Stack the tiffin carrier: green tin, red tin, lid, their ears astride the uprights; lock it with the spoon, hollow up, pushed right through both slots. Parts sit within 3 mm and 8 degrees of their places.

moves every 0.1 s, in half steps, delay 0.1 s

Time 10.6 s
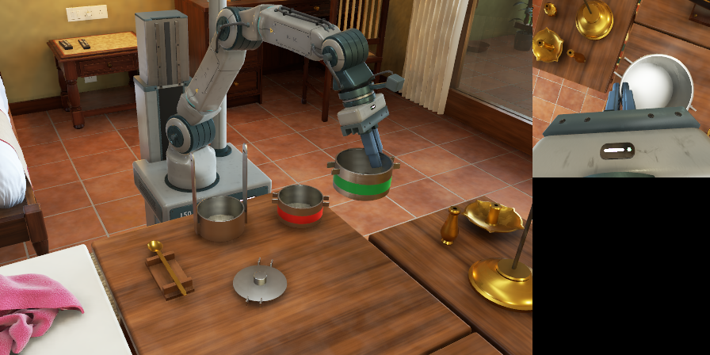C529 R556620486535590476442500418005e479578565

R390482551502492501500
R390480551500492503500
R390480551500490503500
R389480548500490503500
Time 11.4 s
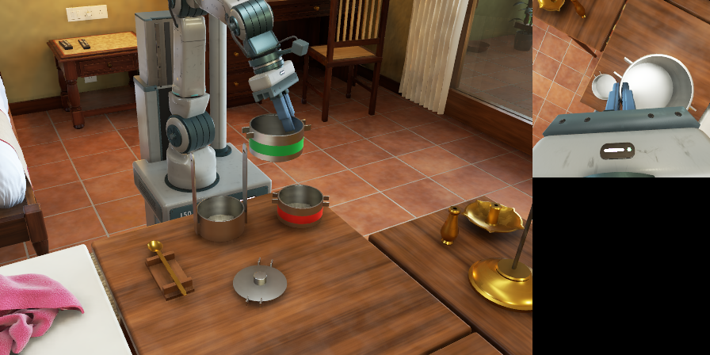C529 R513612506537591481453500412005e447565591

R389480548500490503500e429502559
R396490546500490503500
R408508540502492501500
R432526529
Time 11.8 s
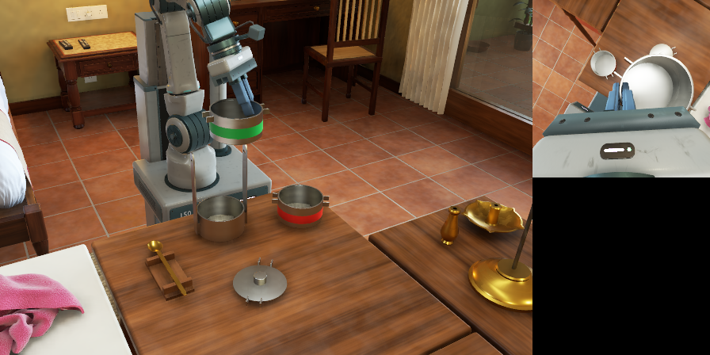C529 R491608516538591483459500409005e432565603

R463536515500496500500
R486534502
R495520496
R498508496
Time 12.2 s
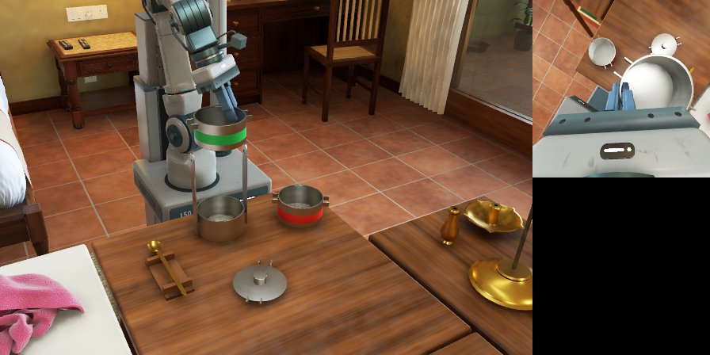C529 R485614519538591484461500408005e426566608

hold
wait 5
R496502495
hold
hold
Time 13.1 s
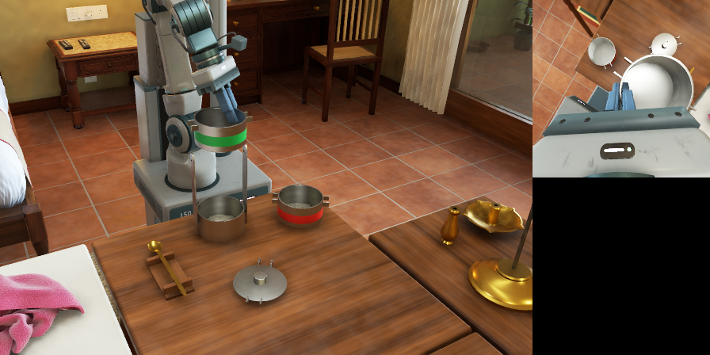C529 R485615519538591484461500408005e426566608

hold
R495514496500504500500
R491530495
R491550495498504499500
